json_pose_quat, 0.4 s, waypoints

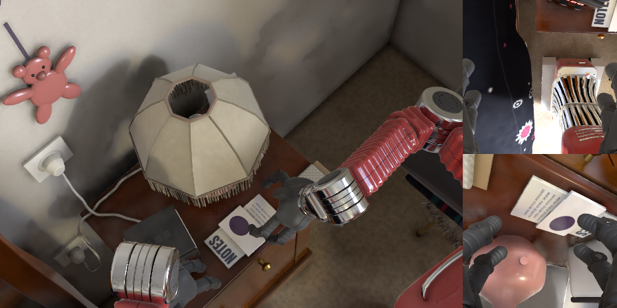R 578 8 731, 49 23 -84, -48 88 -4, 75, tips 18 -45 147, 18 46 147, -18 46 147, -18 -45 147. L 522 268 909, 0 0 -100, 0 -100 0, 126, tips 18 74 147, 18 -74 147, -18 -74 147, -18 74 147. Camera 275 285 1941, 33 -23 -91, -69 -72 -6
{"right": {"position": [0.578, 0.008, 0.731], "rotation": [0.279, -0.243, 0.928, 0.053], "gripper": 0.075, "thumb": [0.018, -0.045, 0.147], "index": [0.018, 0.046, 0.147], "middle": [-0.018, 0.046, 0.147], "ring": [-0.018, -0.045, 0.147]}, "left": {"position": [0.522, 0.268, 0.909], "rotation": [0.001, 1.000, 0.000, -0.001], "gripper": 0.126, "thumb": [0.018, 0.074, 0.147], "index": [0.018, -0.074, 0.147], "middle": [-0.018, -0.074, 0.147], "ring": [-0.018, 0.074, 0.147]}}

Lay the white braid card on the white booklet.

{"right": {"position": [0.569, -0.042, 0.736], "rotation": [0.237, -0.448, 0.856, 0.104], "index": [0.018, 0.045, 0.147], "ring": [-0.018, -0.046, 0.147]}, "left": {"rotation": [0.000, 1.000, 0.000, -0.001]}}
